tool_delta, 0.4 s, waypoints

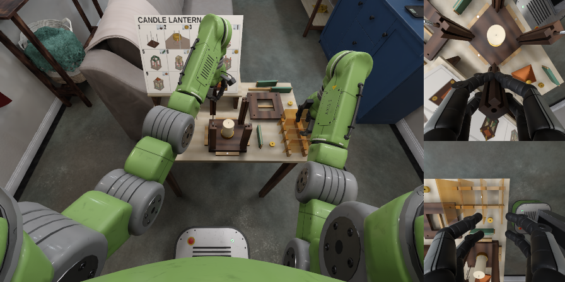R 344 570 395, 0 100 0, 1 0 -100, 40, tips 19 -28 147, 18 28 147, -18 28 147, -18 -28 147. L 5 552 526, -1 100 1, -69 0 -72, 0, tips 19 7 146, 18 -7 146, -18 -8 146, -18 7 146. Base. Camera 1555, 0 87 50, 100 0 0

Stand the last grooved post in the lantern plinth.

R500500500500500500499i500500500m500500500r500500500 L501499562500500500500t498488495i502518491m502517492r502483492 B500500500
